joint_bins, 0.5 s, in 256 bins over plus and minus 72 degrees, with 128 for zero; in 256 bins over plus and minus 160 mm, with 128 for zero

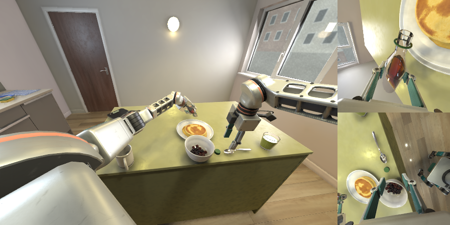R joints 106 0 -102 69 -104 92 -85, 601 63 169, 15 9 -98, -80 -58 -18, 56. L joints 66 30 -46 47 -135 54 -133, 893 398 93, 76 -16 -63, -50 47 -72, 51. Torso joints 332. Camera 113 55 545, 69 52 -50, 60 -80 0

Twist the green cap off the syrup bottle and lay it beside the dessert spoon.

128 128 128 128 128 128 128 100 127 129 128 129 128 127 127 74 128
